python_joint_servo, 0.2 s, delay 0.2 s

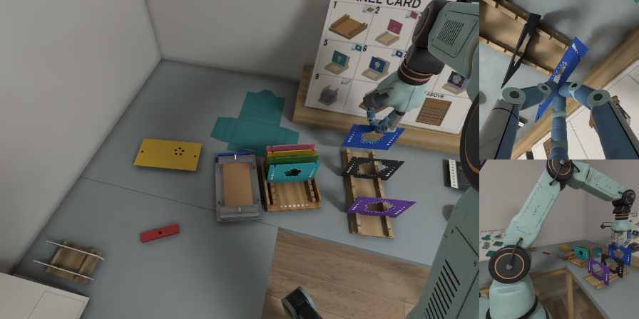R joints 53 20 86 10 67 -14, 318 -405 145, 1 -1 -100, 75 -66 1, 0, tips 0 -10 146, 5 4 147, -7 4 146. Torso joints 155. Base. Camera 168 127 638, 45 -32 -83, -58 -81 0
arm.servo_j([0.923, 0.344, 1.506, 0.170, 1.164, -0.252])
arm.gripper.move(0.000)
arm.move_thumb(0.000, -0.010, 0.146)
arm.move_index(0.005, 0.004, 0.147)
arm.move_middle(-0.007, 0.004, 0.146)
torso.move(0.155)
base.move(0.000, 0.000, 0.000)

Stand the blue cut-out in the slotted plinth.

arm.servo_j([0.846, 0.195, 1.527, 0.154, 1.285, -0.201])
arm.move_thumb(0.000, -0.003, 0.143)
arm.move_index(-0.003, -0.002, 0.141)
arm.move_middle(0.002, -0.001, 0.142)
